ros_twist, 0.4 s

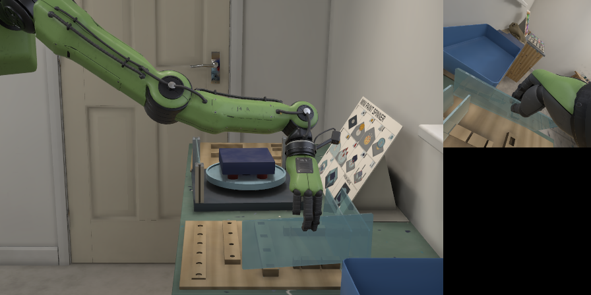R 384 -666 142, -1 -1 -100, -70 -72 1, 0, tips 15 37 124, 25 51 126, 7 53 126, -10 41 57. Base. Camera -577 -1372 627, 68 68 -27, 71 -70 1

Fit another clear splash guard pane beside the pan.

twist: {linear: {x: -0.001, y: 0.000, z: 0.105}, angular: {x: 0.00, y: 0.00, z: 0.00}}
gripper: {position: 0.000}
thumb: {thumb_x: 0.002, thumb_y: 0.002, thumb_z: 0.000}
index: {index_x: 0.000, index_y: 0.000, index_z: 0.000}
middle: {middle_x: 0.000, middle_y: 0.000, middle_z: 0.000}
ring: {ring_x: 0.000, ring_y: 0.003, ring_z: -0.003}
cmd_vel: {linear: {x: 0.000, y: 0.000}, angular: {z: 0.000}}
